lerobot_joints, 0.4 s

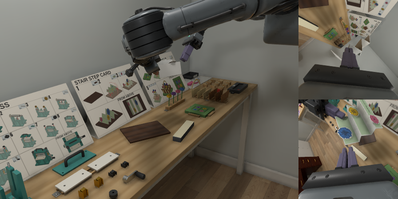R joints 70 49 -75 111 -55 7 -84, 467 -62 1152, 7 68 -73, 81 -46 -36, 7. L joints 64 55 -82 105 -27 11 6, 526 85 1126, 27 -82 -50, 66 -23 72, 0. Torso joints 659. Base. Camera -124 979 1396, 57 -74 -35, -80 -60 -3
{"right_j1.pos": 70.3, "right_j2.pos": 49.3, "right_j3.pos": -74.9, "right_j4.pos": 111.5, "right_j5.pos": -55.4, "right_j6.pos": 6.8, "right_j7.pos": -84.0, "right_grip.pos": 8, "left_j1.pos": 63.9, "left_j2.pos": 55.2, "left_j3.pos": -81.8, "left_j4.pos": 105.3, "left_j5.pos": -27.4, "left_j6.pos": 10.9, "left_j7.pos": 6.0, "left_grip.pos": 0, "t1.pos": 658.6, "forward.pos": 0.0, "left.pos": 0.0, "turn_left.pos": 0.0}

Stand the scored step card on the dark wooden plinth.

{"right_j1.pos": 68.1, "right_j2.pos": 51.2, "right_j3.pos": -71.7, "right_j4.pos": 110.7, "right_j5.pos": -49.9, "right_j6.pos": 16.0, "right_j7.pos": -89.8, "right_grip.pos": 9, "left_j1.pos": 71.2, "left_j2.pos": 53.0, "left_j3.pos": -80.2, "left_j4.pos": 100.4, "left_j5.pos": -40.5, "left_j6.pos": 19.7, "left_j7.pos": 14.0, "left_grip.pos": 0, "t1.pos": 658.6, "forward.pos": 0.1, "left.pos": 0.1, "turn_left.pos": 0.0}
